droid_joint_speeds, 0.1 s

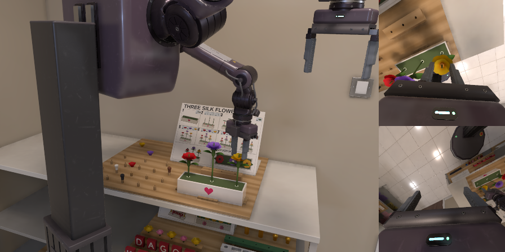R joints 27 138 -18 125 -76 43 111, 291 -440 556, 0 0 -100, 0 100 0, 110. L joints 82 -10 -117 59 -64 6 -21, 478 -80 201, 0 0 -100, -7 -100 0, 39. Torso joints 935. Base. Camera -395 -692 622, 68 68 -29, 71 -70 3

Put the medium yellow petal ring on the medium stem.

[0.00, 0.00, 0.00, 0.00, 0.00, 0.00, 0.00, 0.00, 0.00, 0.00, 0.00, 0.00, 0.00, 0.00, 0.00, 0.47, 0.000, 0.000, 0.000, 0.00]
